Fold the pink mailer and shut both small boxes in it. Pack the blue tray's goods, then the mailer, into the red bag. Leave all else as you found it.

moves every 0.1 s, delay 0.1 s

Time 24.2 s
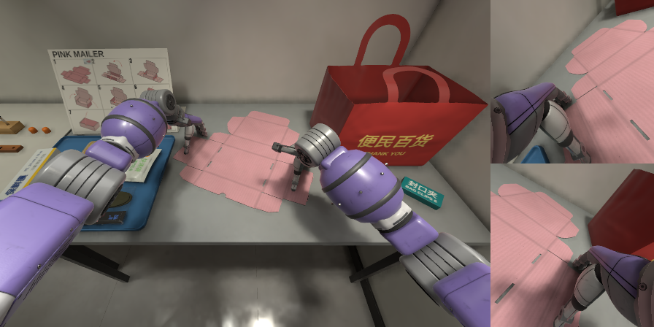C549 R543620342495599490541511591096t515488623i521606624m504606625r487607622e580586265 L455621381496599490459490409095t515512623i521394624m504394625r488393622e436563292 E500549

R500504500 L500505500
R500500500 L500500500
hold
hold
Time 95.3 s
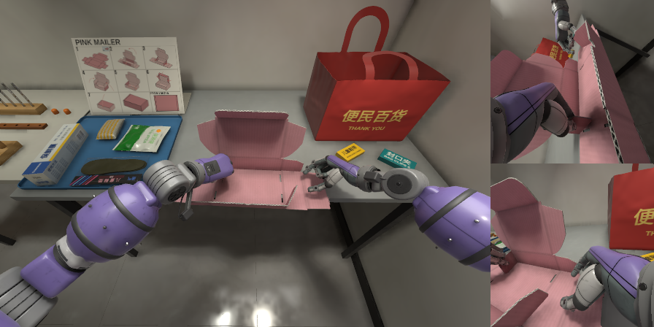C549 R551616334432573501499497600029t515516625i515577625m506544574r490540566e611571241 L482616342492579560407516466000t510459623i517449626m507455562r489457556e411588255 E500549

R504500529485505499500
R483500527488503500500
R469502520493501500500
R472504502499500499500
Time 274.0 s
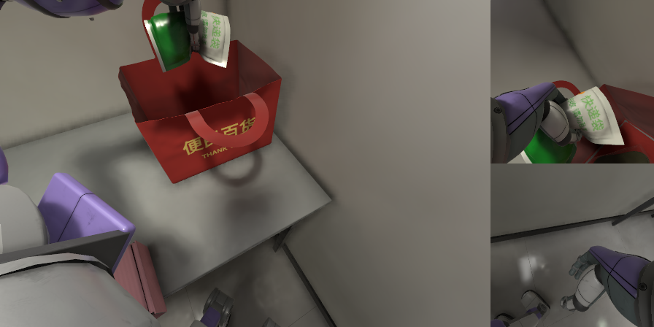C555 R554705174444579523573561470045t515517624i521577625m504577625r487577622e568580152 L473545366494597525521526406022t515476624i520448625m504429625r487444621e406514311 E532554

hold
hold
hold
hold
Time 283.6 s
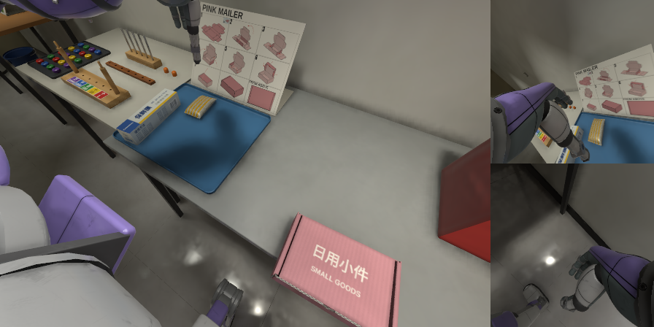C555 R554705175444580523574561469045t515517624i521577625m504577625r487577622e569580152 L473545364494597525521526406090t515506625i521401625m504401625r488400621e408515311 E532554

B492507526
B495505517
B498503508
hold
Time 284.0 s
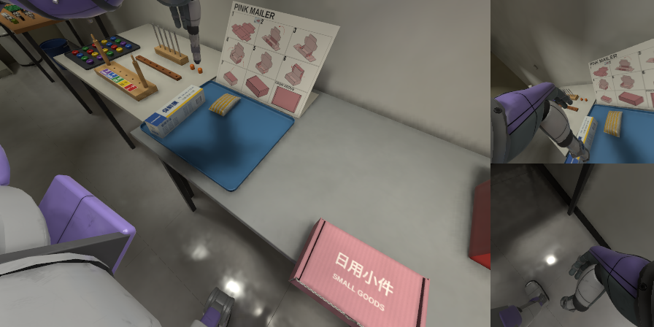C555 R554705175444580523573561469045t515517624i521577625m504577625r487577622e569580152 L473545364494597525521526406090t515506625i521401625m504401625r488400621e408515311 E532554

hold
hold
hold
hold
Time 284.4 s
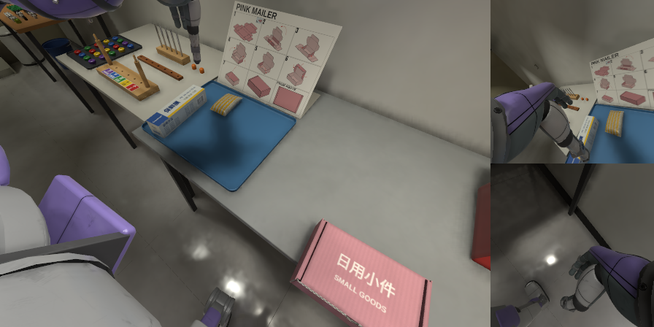C555 R554705175444580523573561470045t515517624i521577625m504577625r487577622e569580152 L473545364494597525521526406090t515506625i521401625m504401625r488400621e407515311 E532554

hold
L492514509498493499500
L483528517497487497500
L479534521496484497500
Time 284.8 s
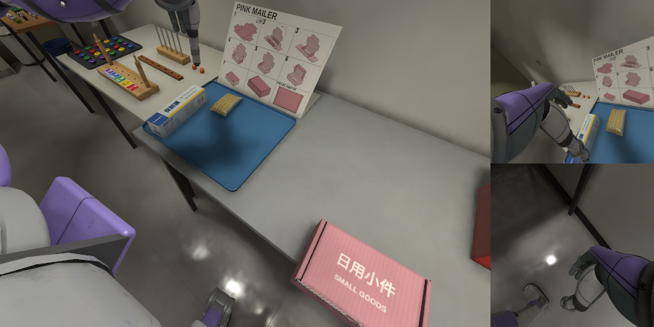C555 R554705175444580523573561470045t515517624i521577625m504577625r487577622e569580152 L470549366493597523528524407090t515506625i521401625m504401625r488400621e408515312 E532554

L479534521496484497500
L480533520496484497500
L480533520497484497500
L480532521497484497500e507503505
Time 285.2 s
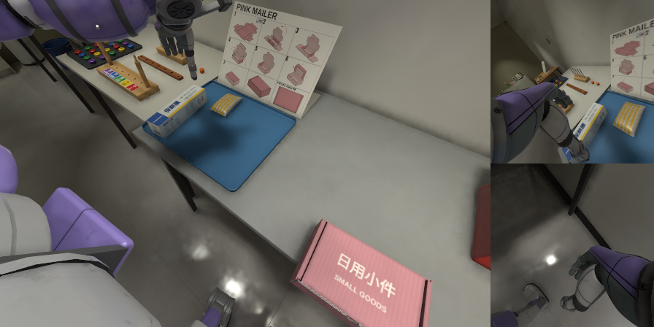C555 R554705175444580523573561470045t515517624i521577625m504577625r487577622e569580152 L461563375494599515551516415090t515506625i521401625m504401625r488400621e409519313 E532554

L480532520496484497500
L480532520496485497500
L479533520497485497500
L480532520497484497500
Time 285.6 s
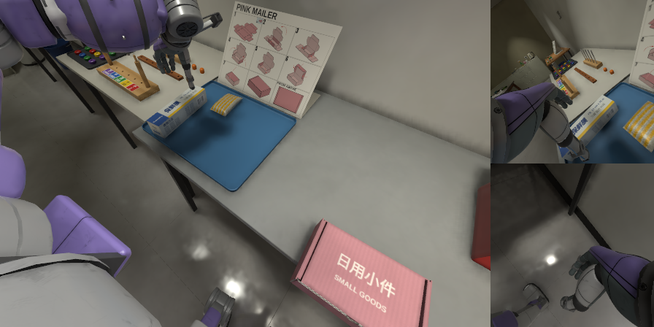C555 R554705175444580523573561470045t515517624i521577625m504577625r487577622e569580152 L453578384495600507570508429090t515506625i521401625m504401625r488400621e412521316 E532554

L480533520497484497500
L480533520496485497500
L481530518497486497500
L489517511499491498500e513505507
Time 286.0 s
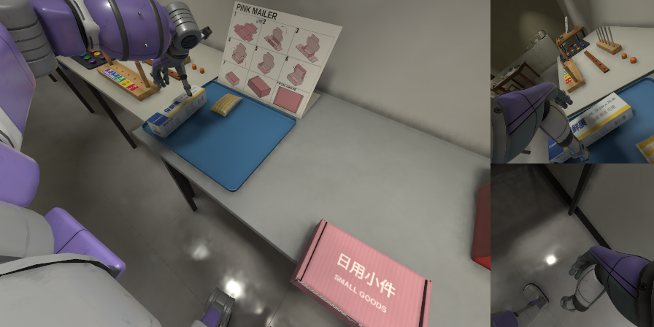C555 R554705175444580523573561469045t515517624i521577625m504577625r487577622e569580152 L444593392499600500585501448090t515506625i521401625m504401625r488400621e419526320 E532554

L496505504e506500504
Le501498501
hold
hold
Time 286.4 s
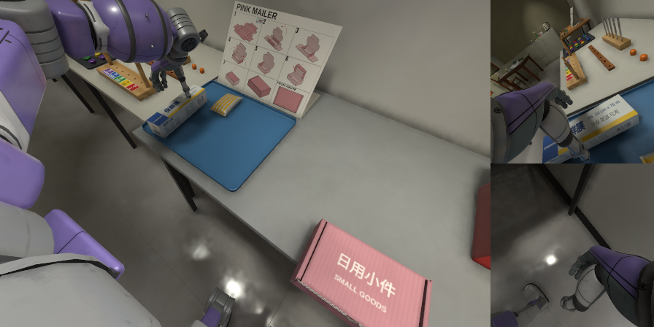C555 R554705175444580523573561470045t515517624i521577625m504577625r487577622e569580152 L442595394500600500588500452090t515506625i521401625m504401625r488400621e423527322 E532554

hold
hold
L500511500t500496500i500506500m500505500r500505500
L500522500500501500500
L499527500i500505500m500505500r500505500
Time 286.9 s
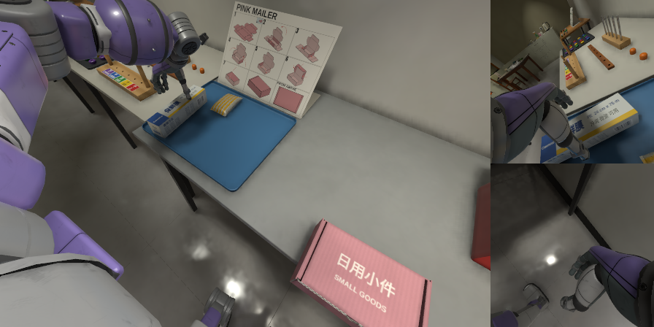C555 R554705175444580523573561470045t515517624i521577625m504577625r487577622e569580152 L442599394500600500588500452084t515503625i521404625m504403625r488403621e423528322 E532554

L499526501500501500500t500497499m500503500r500503500
L499523501t500501500i500502500m500501500
L500520500t500494501i500505501m500502500
L500517500t500498500i501500500m500501500
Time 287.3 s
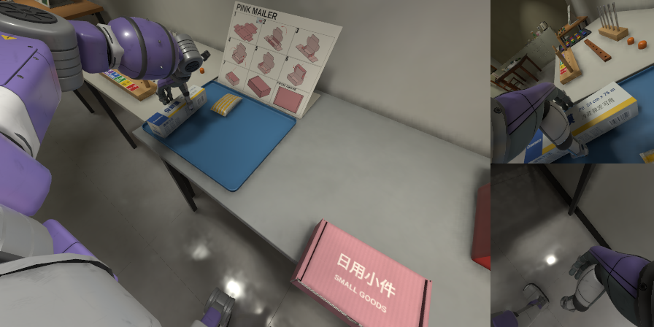C555 R554705175444580523573561470045t515517624i521577625m504577625r487577622e569580152 L442609395500600500587500451078t515501625i521408625m504407625r488407621e425532323 E532554

L500514500i500499500
L500508500
hold
hold
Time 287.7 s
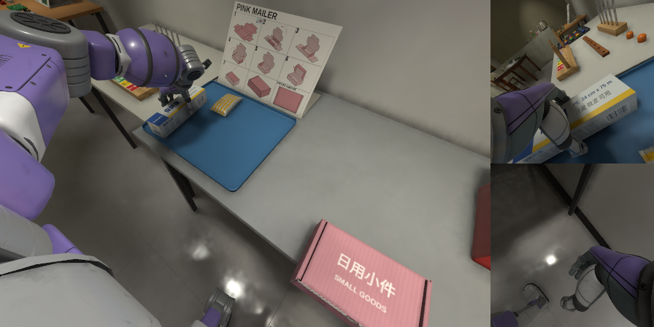C555 R554705175444580523573561470045t515517624i521577625m504577625r487577622e569580152 L442614395500600500587500451075t515499624i521408625m504408625r488407621e427535323 E532554

Lt500498500i500502500m500503500r500503500
Lt500495500i500505500m500505500r500505500
Lm500505500r500505500
Lt500495500i500505500m500505500r500505500
Lt500496500i500505500m500505500r500505500
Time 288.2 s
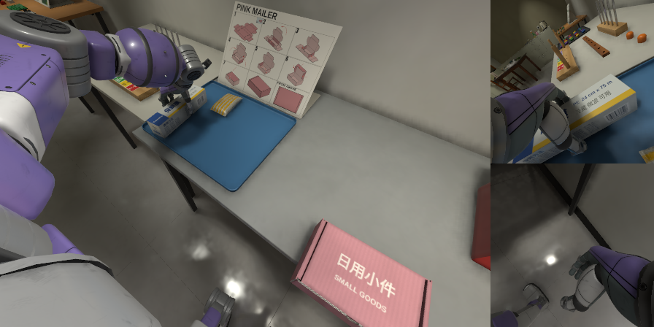C555 R554705175444580523573561470045t515517624i521577625m504577625r487577622e569580152 L442614395500600500587500451066t515494624i521413625m504413625r488412621e427535323 E532554

Lt500496500i500505500m500505500r500505500
Lt500496500i500505500m500499500r500505500
Lt500496500i500505500r500505500
Lt500496500i500505500r500505500
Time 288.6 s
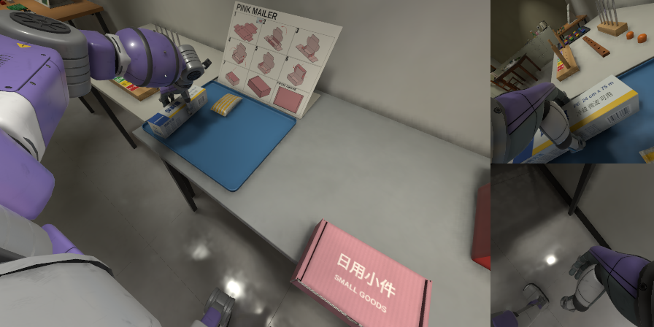C555 R554705175444580523573561470045t515517624i521577625m504577625r487577622e569580152 L442614395500600500587500451057t515490624i521419625m504416625r488418621e427535323 E532554

Lt500495500i500502500m500503500r500501500
Lt501483498i500507499m500507499r500502500
Lt502473496i500513498m500509499r500503500
Lt502471495i500516498m500507499r500504500
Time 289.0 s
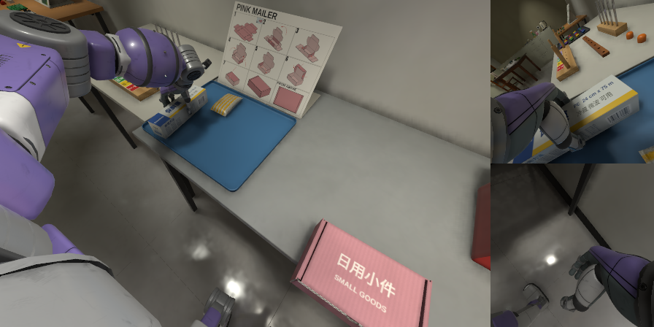C555 R554705175444580523573561470045t515517624i521577625m504577625r487577622e569580152 L442614395500600500587500451053t515488624i521420625m504418625r488418622e427535323 E532554

Lt502470494i500518497m500509499
Lr500505499
hold
Lt501470494i499518497
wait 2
L500489500
L500478500
L500470500e493483498
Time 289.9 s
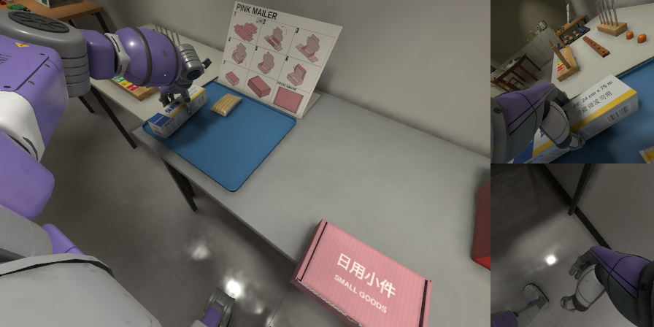C555 R554705174444580523573561469045t515517624i521577625m504577625r487577622e569580151 L442613394500600500587500451052t516487625i521420625m504419625r487419621e426534323 E532554

L500464500e492481497
L502462499500501501500
L504459497500503501500
L510459491500506501500
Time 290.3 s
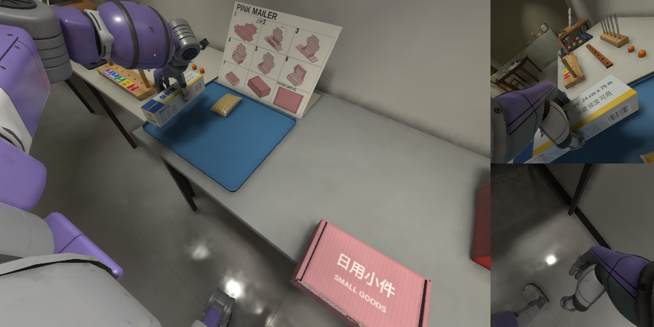C555 R554705175444580523573561470045t515517624i521577625m504577625r487577622e569580152 L442598394500600501587500450052t516487625i521420625m504419625r487419621e423528322 E532554

L516460486501510501500
L523461481502514502500
L526465478502515502500
L528464477503517502500
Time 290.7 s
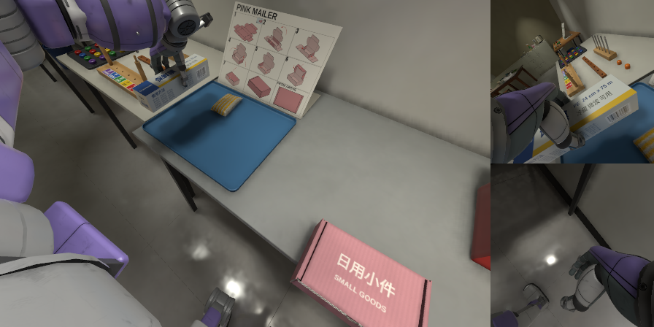C555 R554705175444580523573561470045t515517624i521577625m504577625r487577622e569580152 L448581389498600503579503438052t516487625i521420625m504419625r487419621e416523318 E532554

L527466477502517502500e492489493
L528465476502517502500e495488495
L528465476502517502500e497488496
L528464476502517503500t500470493
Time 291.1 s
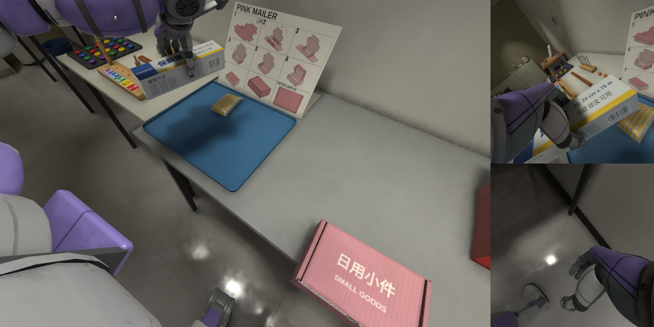C555 R554705175444580523573561469045t515517624i521577625m504577625r487577622e569580152 L460565379496600508561509421052t516487625i521420625m504419625r487419621e412518315 E532554

L528464476502517502500
L527466476502517502500
L525469478502515502500
L516480487501510501500
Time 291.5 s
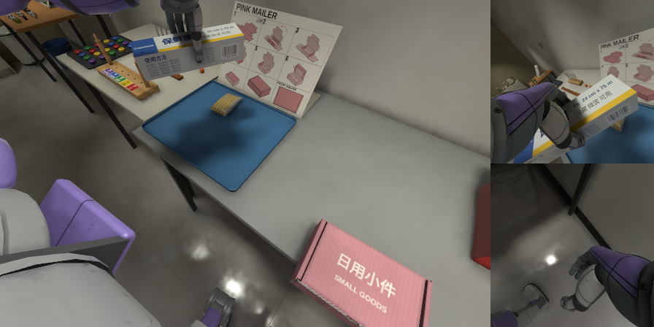C555 R554705174444580523573561469045t515517624i521577625m504577625r487577622e569580151 L472550368495599513538514409052t515487624i521420625m504419625r487419621e412513314 E532554

L505493496
L500499500
hold
hold
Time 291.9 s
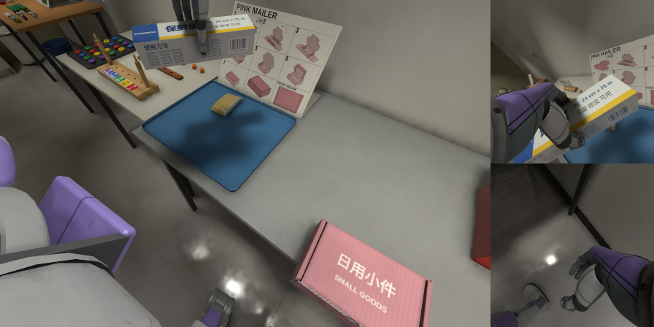C555 R554705174444580523573561469045t515517624i521577625m504577625r487577622e569580151 L476545365495599515529515406052t515487624i521420625m504419625r487419621e413512314 E532554

hold
L501500500
hold
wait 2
B501499498
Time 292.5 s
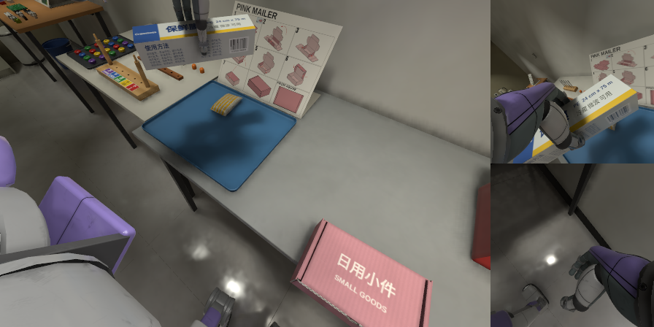C555 R554705174444580523573561470045t515517624i521577625m504577625r487577622e569580151 L476545365496599515530515406052t515487624i521420625m504419625r487419621e413512315 E532554

B502498492
Lt499470494r501505500 B505495483
B507492474
B510489466
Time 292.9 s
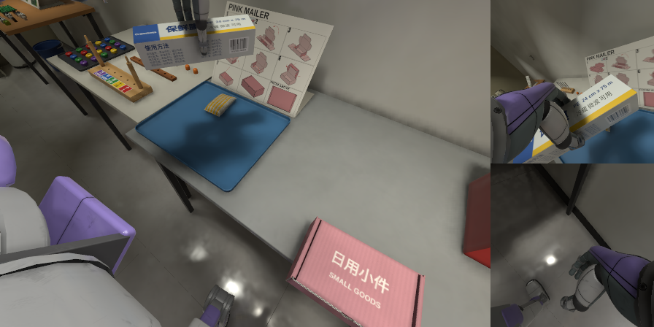C555 R554705175444580523574560469045t515517624i521577625m504577625r487577622e569580152 L476545365496599515530515406052t515487624i521420625m504419625r488419622e412512314 E532554

B512487459
B514485451
B516482443
B518480437
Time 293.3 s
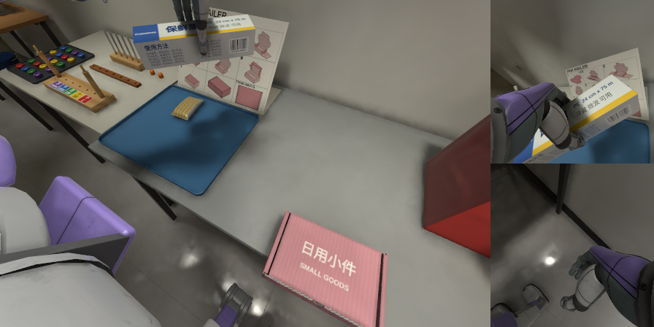C555 R554705174444580523574561469045t515517624i521577625m504577625r487577622e569580153 L476545365496599515530515406052t514487624i521421625m504419625r488419622e410512313 E532554

B519479432
B519477428
B520476424
B521475422
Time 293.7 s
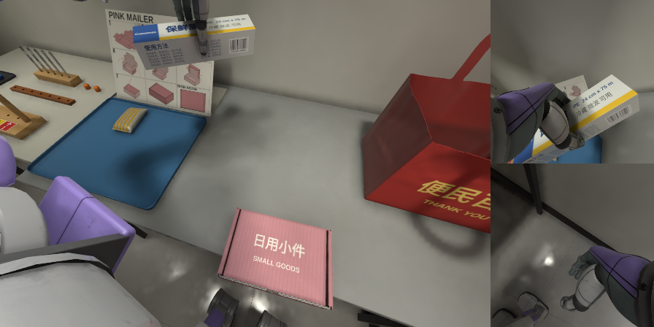C555 R554704174444580523573561469045t515517624i521577625m504577625r487577622e569580153 L476545365496599514530515406052t514487624i521421625m504419625r488419622e409512312 E532554

B522474420
B523474419
Lt502470493 B522474418
B522474419
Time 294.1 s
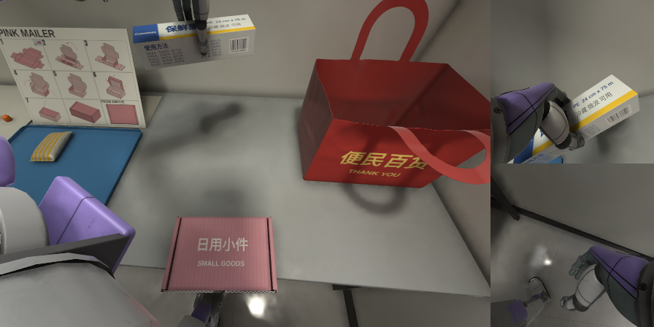C555 R554705174444580523573561469045t515517624i521577625m504577625r487577622e569580154 L476545365495599514530515406052t514487624i521421625m504419625r488419622e408512312 E532554

B521475422
B521476424
B520477428
B518480435
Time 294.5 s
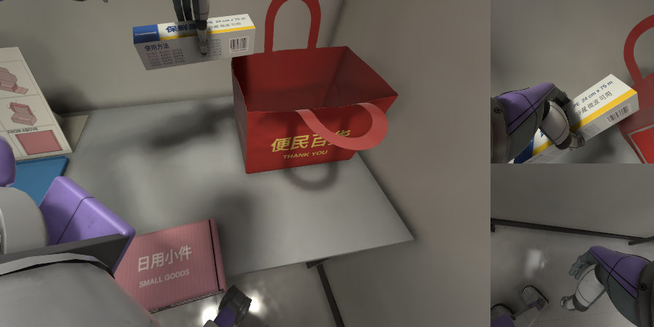C555 R554705174444579523573561469045t515517624i521577625m504577625r487577622e569580153 L476545365495599514530515406052t515487624i521420625m504419625r488419622e409512312 E532554

L499499499 B517481438
B515483444
B513485452
B511488461
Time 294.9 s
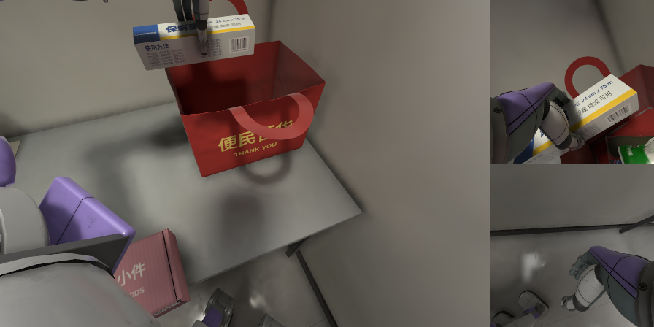C555 R554705174444579523573561470045t515517624i521577625m504577625r487577622e569580153 L476545365495599514530515406052t515487624i521420625m504419625r488419622e410512313 E532554

B509490468
B507493476
B505495485
B502498493
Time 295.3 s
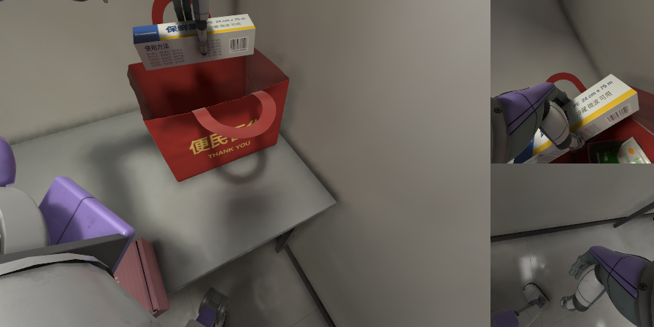C555 R554705174444579523573561470045t515517624i521577625m504577625r487577622e569580152 L476545365495599515530515406052t515487624i521420625m504419625r488419622e412512314 E532554

hold
hold
hold
hold
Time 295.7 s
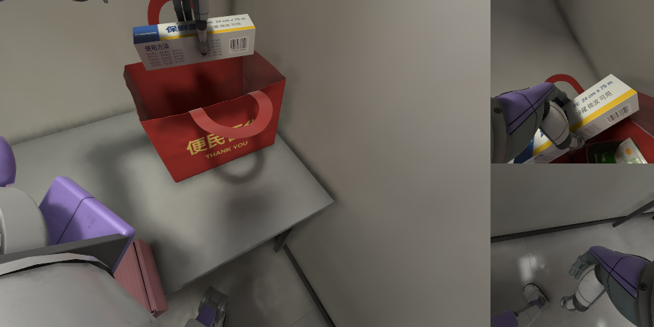C555 R554705175444580523573561470045t515517624i521577625m504577625r487577622e569580151 L476545365496599515530515406052t515487624i521420625m504419625r488419622e413512315 E532554

L502517503496499499500
L503534506493498498500
L503541508491498497500
L502540508491498497500
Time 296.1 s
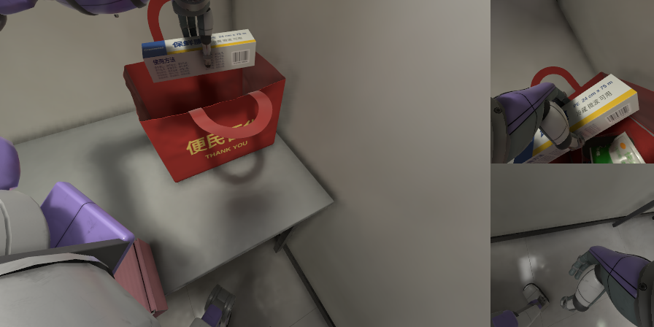C555 R554705174444580523573561469045t515517624i521577625m504577625r487577622e569580151 L477555366497600508532508405052t515487624i521420625m504419625r488419622e414514316 E532554

L499541507491498496500e501509502
L497540508492497496500e501508502
L495540508492497497500e502511503
L496541508492497497500e503511503
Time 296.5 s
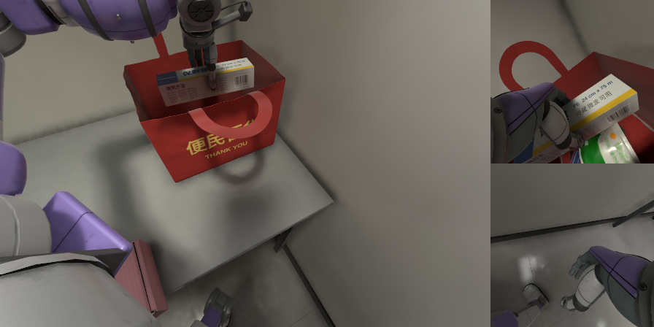C555 R554705175444580523573561470045t515517624i521577625m504577625r487577622e569580152 L477573369502600494535493407052t515487624i521420625m504419625r488419622e415518317 E532554

L496540508492497496500e504511503
L496538508492497496500e504510503
L496533507495498498500e506509504
L497528505498499499500e505507503
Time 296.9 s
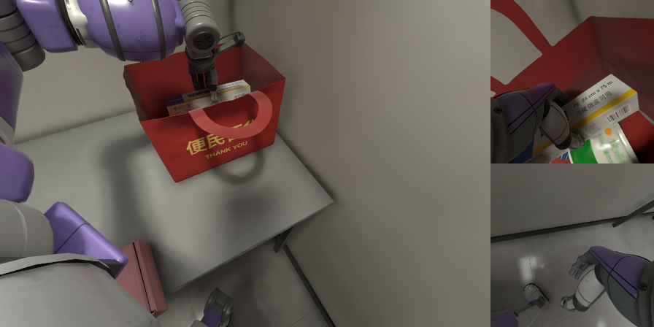C555 R554705174444580523573561469045t515517624i521577625m504577625r487577622e569580151 L475590372508598481539480410052t515487624i521420625m504419625r488419622e417523319 E532554

L497524505
L497524505
L497524505
L498521505
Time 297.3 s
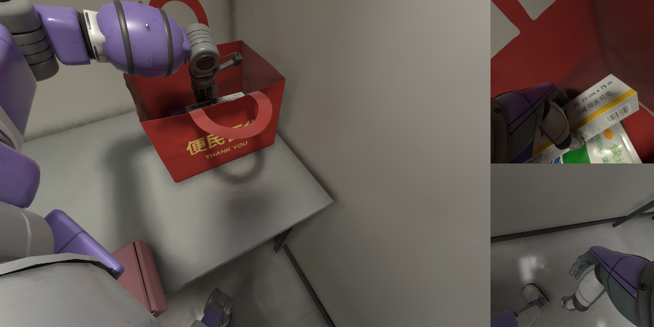C555 R554705174444580523573561469045t515517624i521577625m504577625r487577622e569580152 L474602374508598480539479410052t515487624i521420625m504419625r488419622e419527320 E532554

L499513503
hold
hold
hold
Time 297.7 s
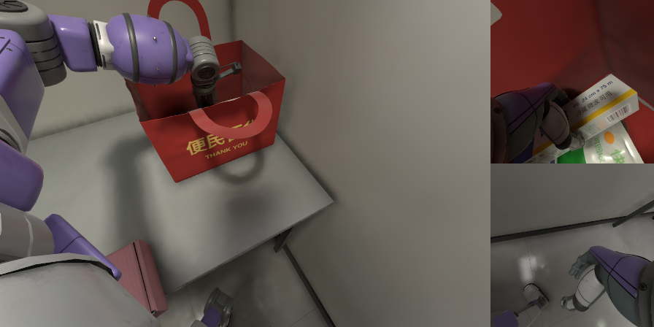C555 R554705175444580523573561470045t515517624i521577625m504577625r487577622e569580152 L474607376508598481539479410052t515487624i521420625m504419625r488419622e421529321 E532554

hold
hold
L499499500
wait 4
L500502500
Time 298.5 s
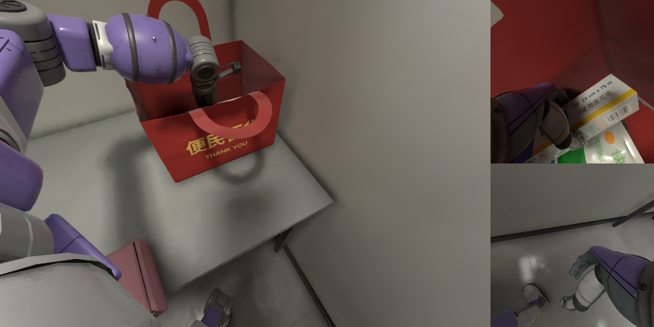C555 R554705175444580523573561469045t515517624i521577625m504577625r487577622e569580152 L473607376508598481539479410052t515487624i521420625m504419625r488419622e420529321 E532554

L500504500
L500505500
L500505500
L500504499
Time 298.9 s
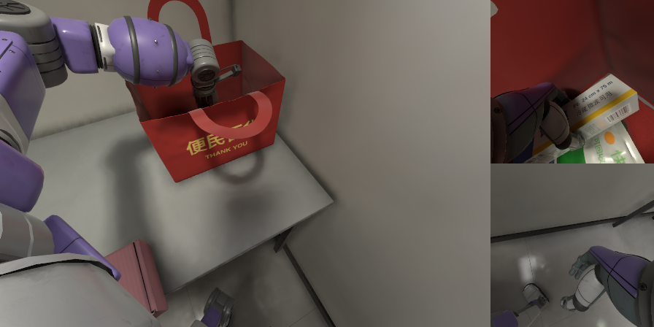C555 R554705175444580523573561469045t515517624i521577625m504577625r487577622e569580152 L473609376508598481539479410052t515487624i521420625m504419625r488419622e421530321 E532554

L500504500
L500499500
hold
hold
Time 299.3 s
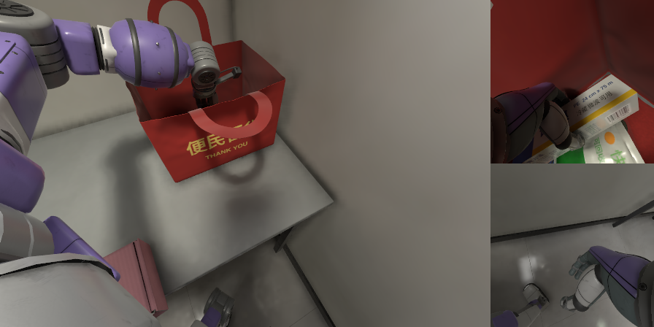C555 R554705175444580523573561470045t515517624i521577625m504577625r487577622e569580152 L474609375508598481539479410052t515487624i521420625m504419625r488419622e421530321 E532554

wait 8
L499500500t500476496i500514498m501507498r500504499
Lt500491499i500505499m500503499r500502500
Lt500501500i500499500m500499500r500499500
Lt500501500i500499500
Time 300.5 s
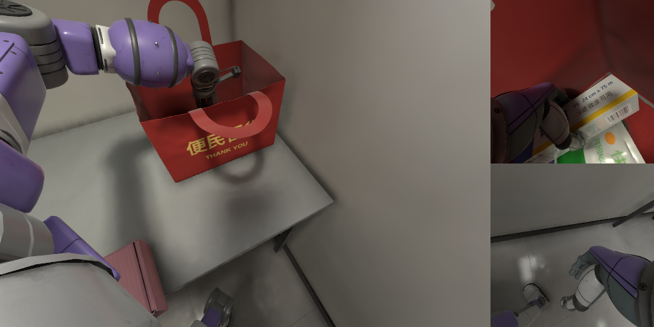C555 R554705175444580523573561470045t515517624i521577625m504577625r487577622e569580152 L473609375508598481539479410053t515488624i521420625m504419625r488419622e421530321 E532554

Lt500501500i500498500m500498500r500498500
Lt500501500i500498500m500498500r500497500
Lt500505500i500495500m500495500r500495500
Lt500509500i500489500m500490500r500490500
